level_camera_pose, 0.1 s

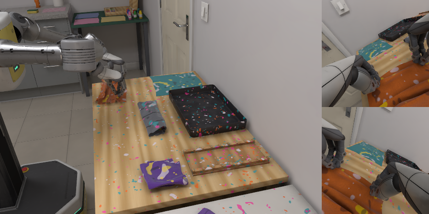R -231 590 1202, 4 99 16, 99 -5 11, 0, tips 17 42 135, 24 54 136, 6 57 135, -12 57 131. L -245 589 1352, 8 98 -16, -99 6 -12, 0, tips 18 -48 132, 25 -59 135, 6 -59 135, -11 -56 131. Base. Camera 1427, -2 49 87, 100 4 0
R442647551504599516599495511000t500500500i500500500m500500500r500500500 L439647588508598484401506488000t500500500i500500500m500500500r500500500 B500500500

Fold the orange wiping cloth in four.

R442648550503599516599495510000t500499499i500505500m500502500r500502500 Lt500497499i499502499m500501499
